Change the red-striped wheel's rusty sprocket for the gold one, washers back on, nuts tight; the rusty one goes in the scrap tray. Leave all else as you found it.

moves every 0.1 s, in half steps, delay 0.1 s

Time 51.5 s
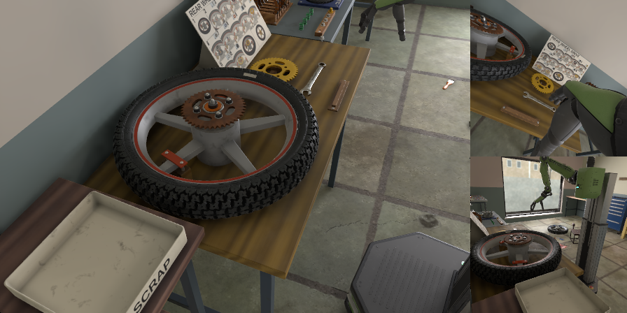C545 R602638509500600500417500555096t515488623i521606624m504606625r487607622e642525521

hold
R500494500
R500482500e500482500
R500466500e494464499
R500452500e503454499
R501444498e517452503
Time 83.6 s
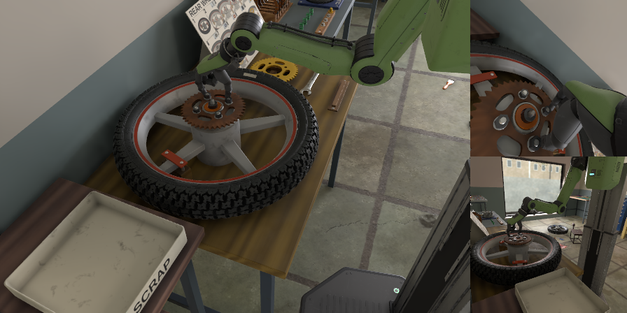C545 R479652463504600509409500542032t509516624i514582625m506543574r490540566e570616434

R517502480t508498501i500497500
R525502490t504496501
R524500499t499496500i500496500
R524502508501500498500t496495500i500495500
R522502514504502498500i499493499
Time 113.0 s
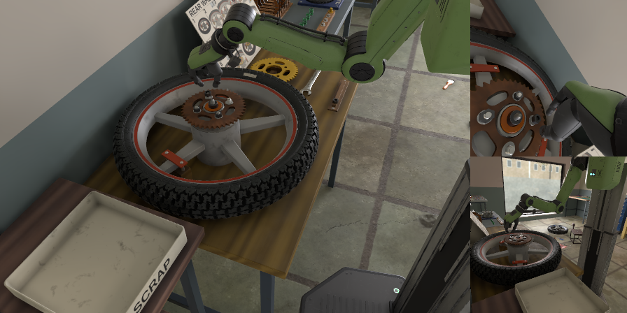C545 R475647467505596527402500520012t515528625i515566625m506543574r490540566e566615436

R498522492497500501500
R499520497
R498512499
hold
R500502500
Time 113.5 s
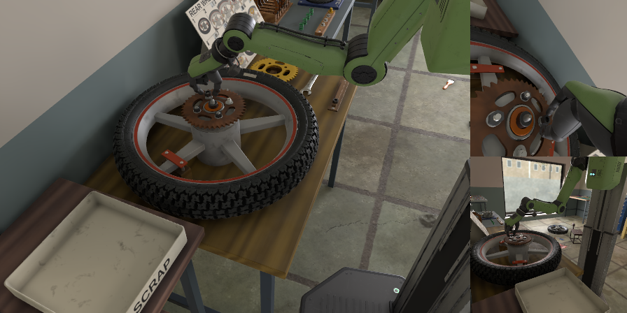C545 R475652465505597525402500520012t515528625i515566625m506543574r490540566e567615434

Rt500505500i500496500
Rt500506500
Ri500495500
Rt500505500i500495500
Rt500500499i500495500
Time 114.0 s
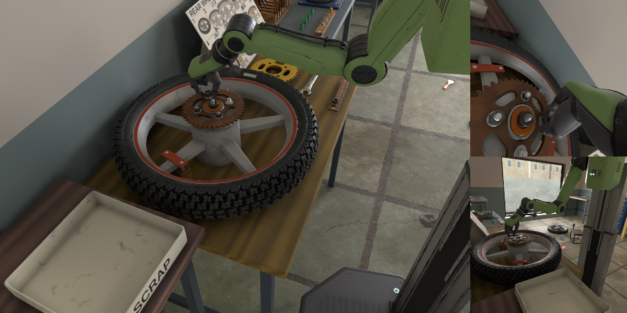C545 R475652465505597525402500520005t515532625i515562626m506543574r490540566e567615434

Rt500504499i500497499
Rt501510497i501492497m500500498r500500498
Rt502516495i502488495m500500497r500500497
Ri502487495
Rt501515495m500500497r500500497
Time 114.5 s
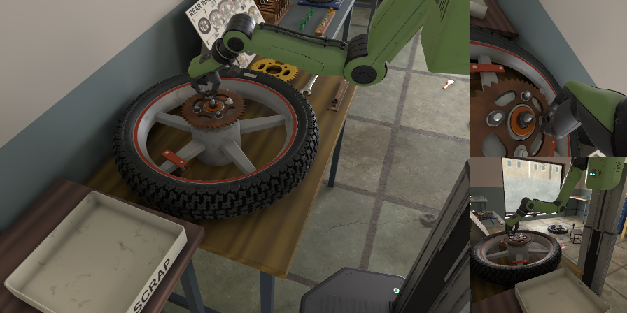C545 R475652465505597525402500520003t515534624i516560625m506543572r490540564e567615434

Ri502487496m500500497r500500497
R499500497506492499500m500500497
R499500497510486499500m500500497r500500497
R500500496513482498500
R500500496513482498500m500500497r500501497
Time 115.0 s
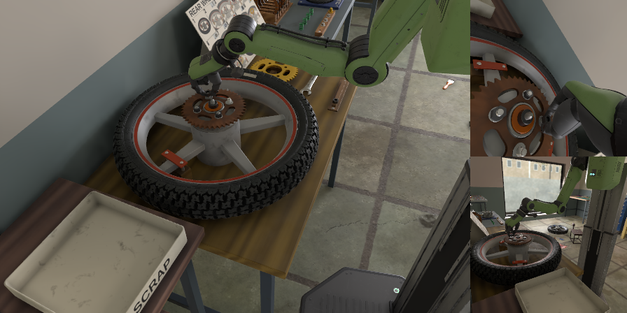C545 R475652465504595530401499513003t515534624i516561625m506544568r490540560e567616434

R500500496513482498500
R499500497513482498500m500500497r500501498
R502500497514482499500
R502500497513482501500
R500500496513482501500m500501498r500501499
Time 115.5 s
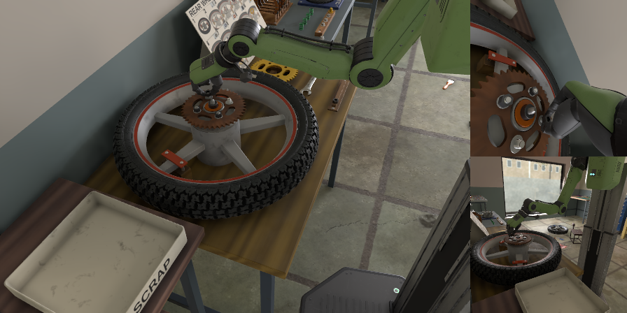C545 R475652465498591542400500496003t515534624i515561625m506544564r490541557e570617432

R502500497515482502500
R502500497515482502500
R502500497515484502500
R502500497515486502500
R501498498511490502500
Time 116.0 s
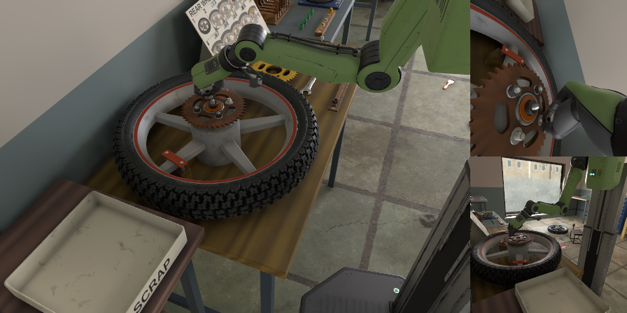C545 R475652465489584553402500481004t515534624i515561625m506545562r490542556e574618431

R498492499498502499500
R497488501485516498500
R496490502482520498500
R498494503483520497500
R500494504485518498500
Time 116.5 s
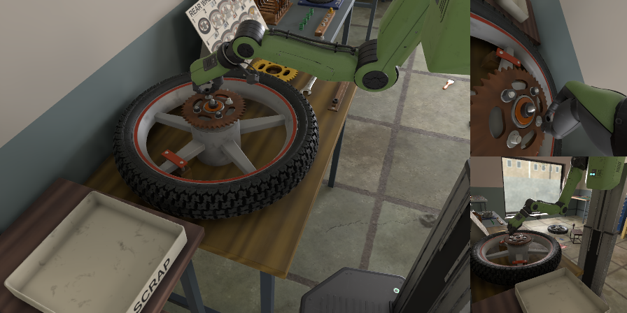C545 R475650465494588548401500488004t515534624i515561625m506545562r490542556e572617431

R499492502487516499500
R500496500491510499500
hold
hold
R500488500500502500500
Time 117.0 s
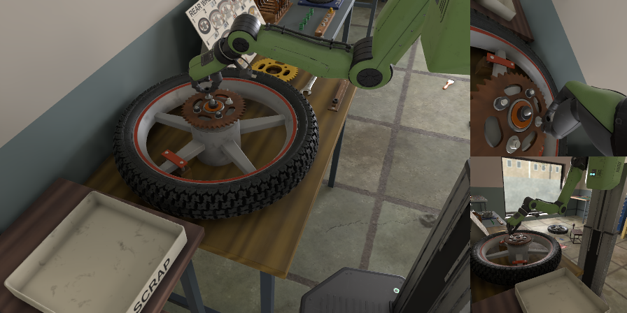C545 R475649465499591541400500498004t515534624i515561625m506545562r490542556e569616433

R502478501499502502500
R509474505501504503500
R521476508502504504500
R540480515502506504500
R561486523503510502500
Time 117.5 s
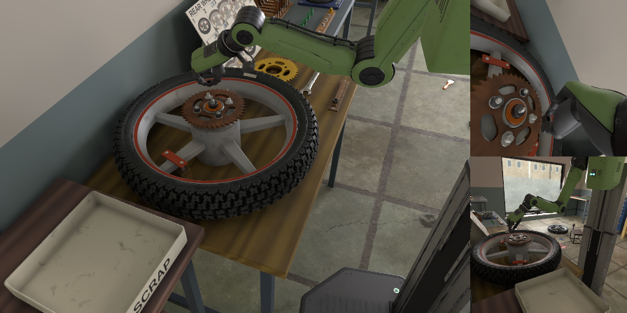C545 R478644466498591542400498501004t515534624i515561625m506545562r490542556e571616434

R579494532505512503500
R590502537504512505500
R595510540504514505500
R597516541502514504500
R597522541500516504500
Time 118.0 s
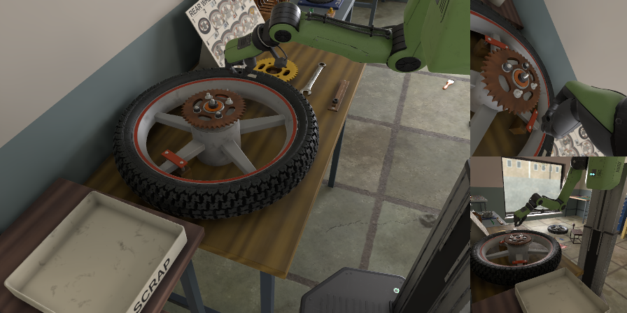C545 R500644475500589545401494512004t515534624i515561625m506545562r490542556e593615444

R596524543496516502500t502513496i502486495r500501500
R595528544494516501500
R593530543492516502500
R590532544490518501500
R590536544486518501500
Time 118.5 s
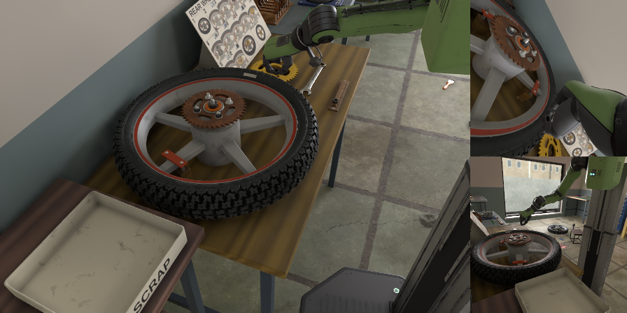C545 R526651486504592540404492527004t515534624i515561625m506545562r490543556e619599462

R590540544483520501500
R590544544480522502500
R588548540477526502500
R586552539477528502500
R583556537479526504500
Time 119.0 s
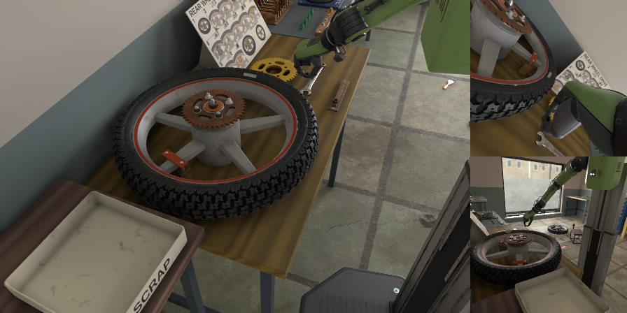C545 R550663497509597522411497546004t515534624i515561625m506545562r490543556e629576475

R582560534482522503500
R581564533483516504500
R575562530488512504500
R562560524492510505500
R550554519494510506500
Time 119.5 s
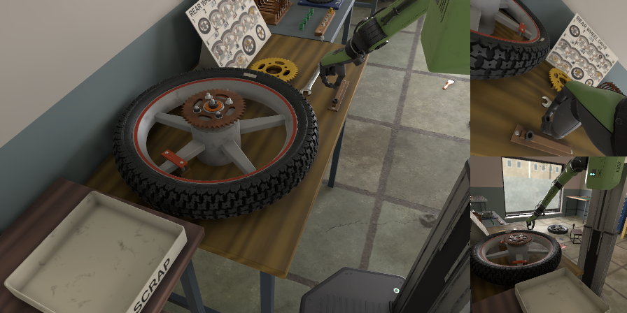C545 R571679505507600506420502560004t515534624i515561625m506545562r490543556e634575473

R529542511497506505500
R511532505500504504500
R502524501502502501500
R498516499504500498500
R498510499
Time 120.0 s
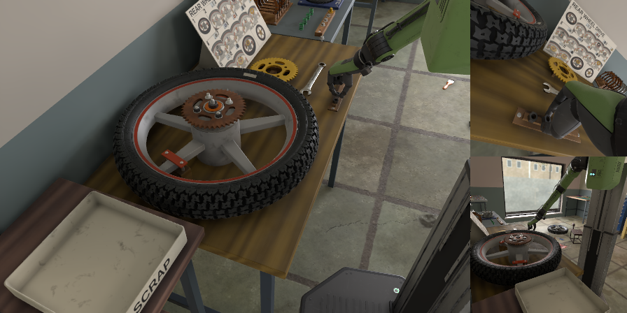C545 R576689507504600504423500564004t515534624i515561625m506545562r490543556e634585465

Rt501510497i502489496
R500502500t500503499i500496499
Rt500499500i500501500
Rt500498500i500502500
Rt500497500i500503500
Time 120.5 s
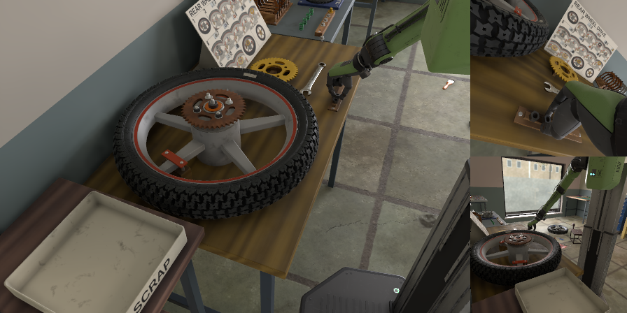C545 R576690507504600505423500563006t515532624i515562625m506545562r490543556e634586464

Rt500496500i500504500
Rt500495500i500504500m500499505r500498504
Rm500499504r500499505
Rm500498508r500499505
Rm500500503r500499505
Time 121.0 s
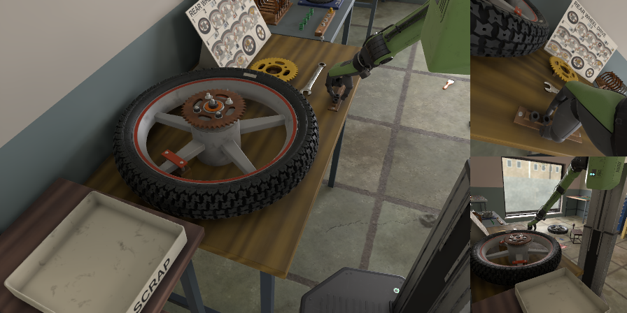C545 R576690507504600505423500563014t515527624i515567625m506543567r490542561e634586464

Rm500498504r500499505
Rm500500502r500499504
hold
Rm500500502
Rm500500502
hold
Rm500501501
R500498500m500501502
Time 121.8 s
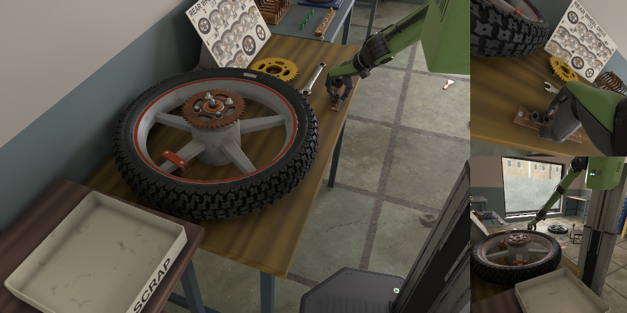C545 R576690507504600505423500563013t515527624i515567625m507542573r490540566e634586464

R500490500498502499500t500505499i500496499m500501501
R498478499498504499500t500501500i500498500m500501501
R492466497497506498500t500505499i500496499m500501500
R485460493496508500500t501509498i501492498m500500497r500500497
R474454484496510500500t500499500i500501500m499500500r500500501
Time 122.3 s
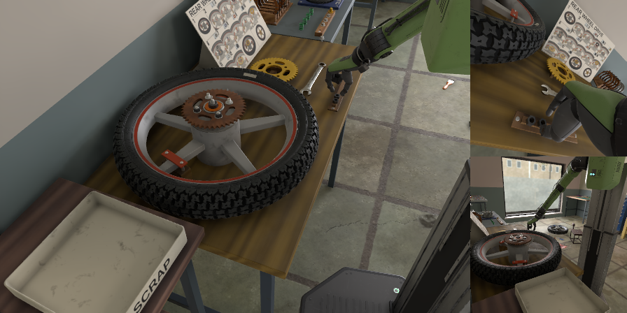C545 R575685507506600504425502566009t515530624i516564625m507544574r490540566e634582467

R461448476494510501500i499503501r500500501
R446444466495512504500m500500502
R438442459496512507500
R431444455497514508500
R426444452498514511500
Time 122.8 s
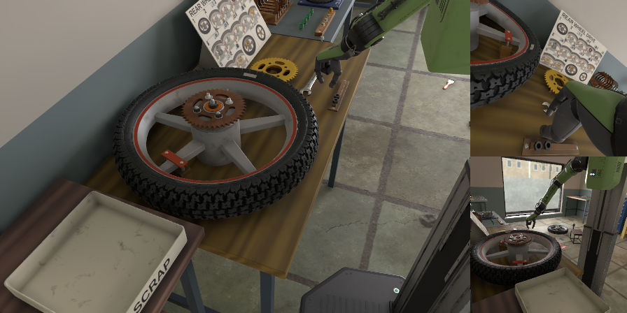C545 R562671499502600499432502574011t515528624i515565625m506543574r490540566e633572475

R426444449499512513500
R424446448501512514500
R421450449501510514500
R418454450501508514500
R418456450499508513500
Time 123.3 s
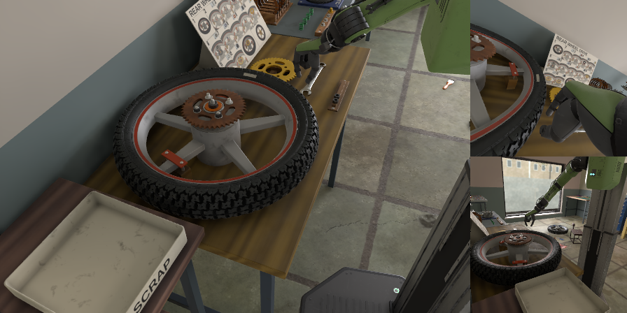C545 R541656486490599500441494581011t515528624i515565625m506543574r490540566e630579473

R417458449497508512500
R413460451494506513500
R412464453494504510500
R409466453492502509500
R408470455490500508500
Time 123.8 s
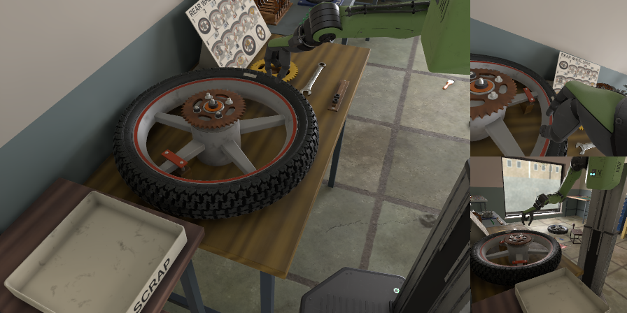C545 R515645471478598496447491584011t515528624i515565625m506543574r490540566e614606454

R407474457489500507500
R407478457487498506500
R408486459487496506500
R412492464487496506500
R417500470488496504500
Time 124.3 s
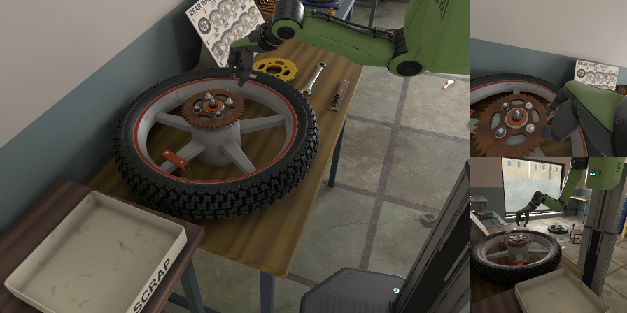C545 R493640461473595486446497584011t515528624i515565625m506543574r490540566e593616441

R424508474490496505500
R434522481491496506500
R446530485494496506500
R463530491497496505500
R479524496500496504500
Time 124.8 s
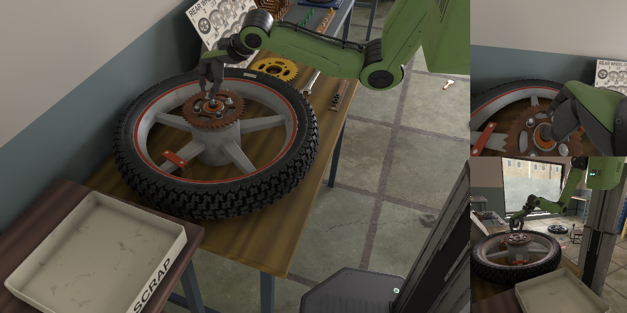C545 R475645455470593478443501582011t515528624i515565625m506543574r490540566e576618433

R493514500
hold
hold
hold
R489508491493504512500
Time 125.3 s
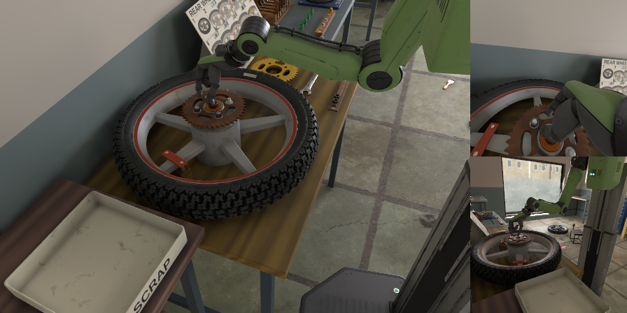C545 R473647455469592477442500581011t515528624i515565625m506543574r490540566e574618432

R479518480487508520500
R481524481489506517500
R487522487494504510500
R493518493
R497512498499500502500
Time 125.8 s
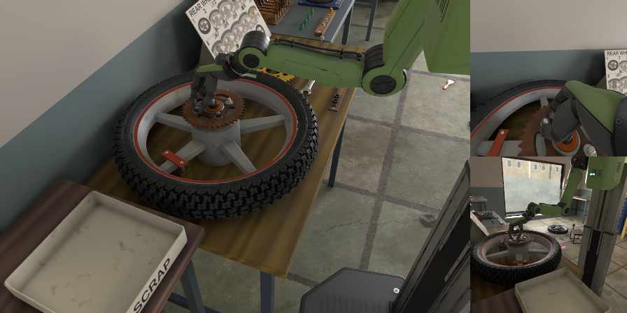C545 R469652451457586472445500584011t515528624i515565625m506543574r490540566e575619428

R500506500
hold
hold
Rt500503500i500497500
Rt500504500i500496500
Ri501495500
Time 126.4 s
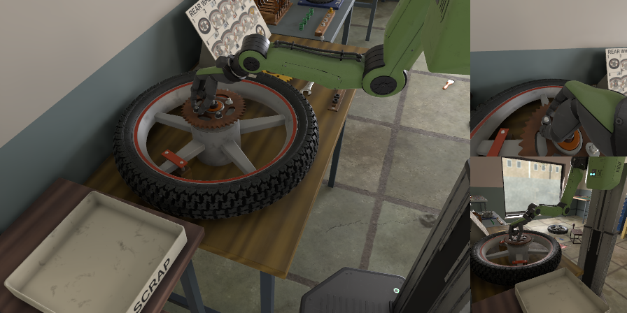C545 R469653451457586472445500584011t515529624i515565625m506543574r490540566e576619428

Rt500499500i501495500
Rt500505499i501495499
Rt500508498i501492497m500500498r500500498
Rt500511498i501490497m500500497r500500497
Rt500510498i501490497m500500497r500500497
R498500499501500498500t501510497i502489497m500500497r500500497
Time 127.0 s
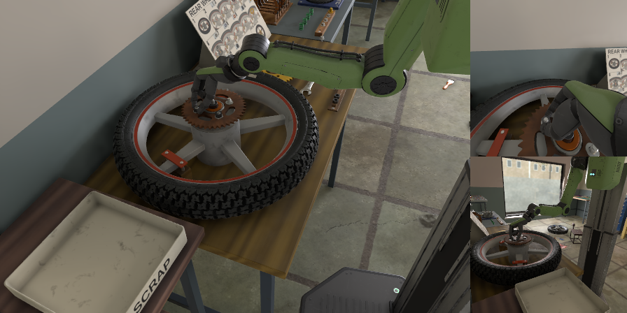C545 R469653451457586472445500584005t516532624i516560625m507543572r490541564e576619428

R498500499505494491500t501512497i502487496m500500497r500500497
R496498500511486486500m500500497r500500497
R494498499513484482500m500500497r500500497
R497498498512482484500t500512496m500500497r500501497
R497500498513482487500
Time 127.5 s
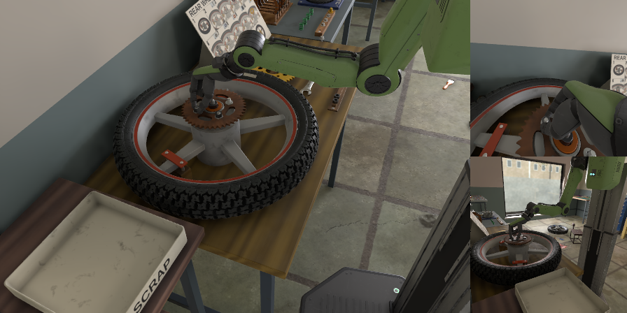C545 R468653451467591475439500579004t516533624i516559625m507544568r490541560e572618428

R497500498513482487500m500500497r500501498
R497500498510484487500
R497500498512484488500m500501497r500501498
R497500498511482490500
R497500498511482490500
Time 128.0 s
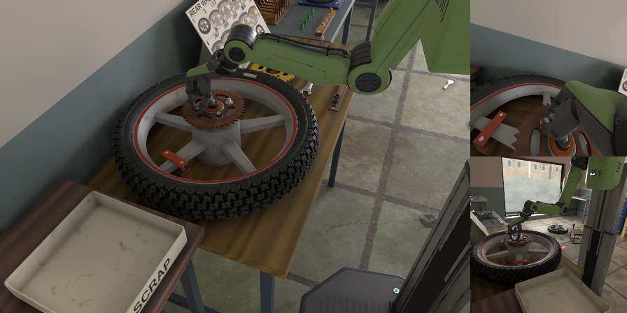C545 R468653451483597482426499567004t516533624i516559625m507544563r490542556e566617428

R497500498511484490500
R498500496510484492500
R499500497511482493500
R499500497511482493500
R499500497510484492500
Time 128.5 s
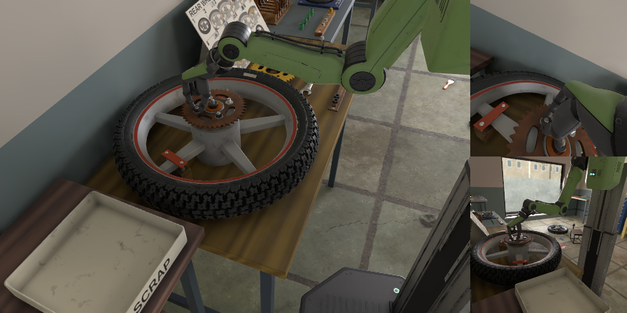C545 R468653451493599490416499555004t515533624i516560625m507545563r490543556e564616428

R499500497509484494500
R499502497510484495500
R499500497510482495500t501514495i503485494
R499500497510482495500t501517494i503482493
R499502497509484496500t501514496i503485495
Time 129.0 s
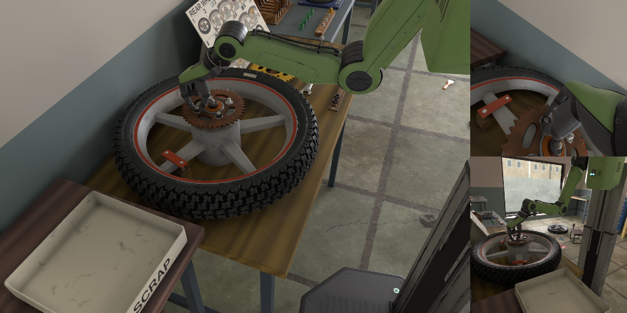C545 R468653451499600498410500543004t515533624i516560625m507545563r490543556e562615427

Rt500505499i500495499
R500500500500500500500t500499500i500501500
R500500500497504501500t500498500i499502500
R500498500496506502500t501500500i500499500
R502488501495508504500t500499500i500501500
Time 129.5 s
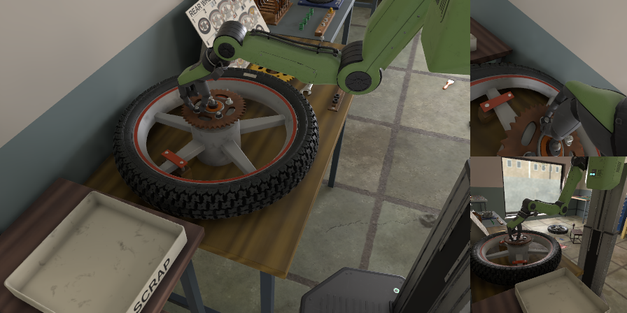C545 R468653451500600501407500538007t515532624i515562626m507545563r490543556e562615427

R503478502493512507500t500497500i500503500
R509470501491516511500i500503499
R516464501490520513500t500498500i500503500m500499503r500499503
R529464499487522513500m500500504r500499505
R542466497486524515500m500497506r500499506
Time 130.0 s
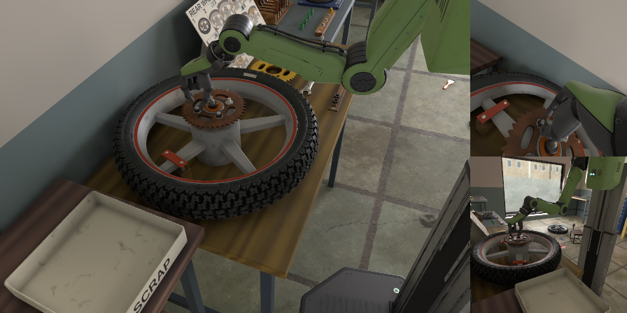C545 R470647451492600495413496549011t515529624i515565625m507544563r490542556e565616428

R554474496484526514500t500499500m500499506r500499506
R559482496484526514500m499500504r500499505
R560498495483526513500m499501504
R554512496481526512500m500501503r500500502
R544522497482524510500
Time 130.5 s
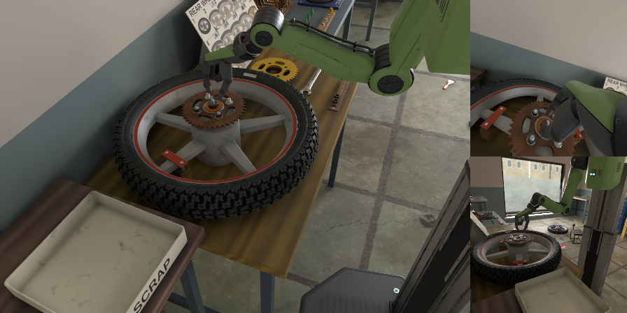C545 R483641449477596485428493569012t515528624i516566626m506543571r490540565e582619429

R533526497483520508500m500500502
R512524496486516508500
R496522495487512506500
R490514496
hold
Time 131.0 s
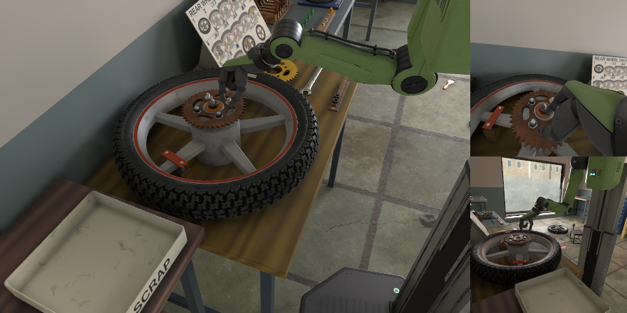C545 R488647448466591476442500581012t515528624i516566626m506543574r490541566e591620428

hold
hold
R487508490496500507500
R476518483493502512500
R476522483492502509500
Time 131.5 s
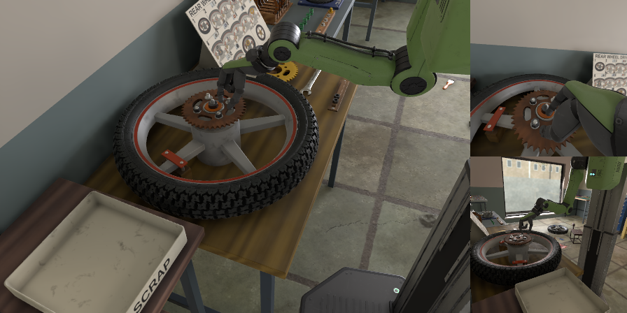C545 R487648447464590475442500581012t515528624i516566626m506543574r490541566e591620428

R484522488494500506500
R493518493498500503500
R499512497
R500506500
Ri499500500
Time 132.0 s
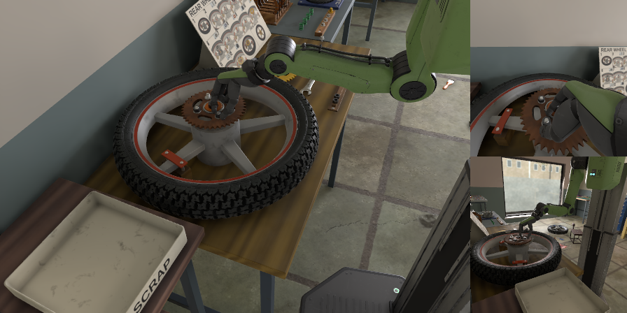C545 R483652444459586471442500582012t515528624i516566626m506543574r490541566e590621424

hold
Rt500503500i500496500
Rt500504500i500495500
Ri500494500
Rt500504500i501494500
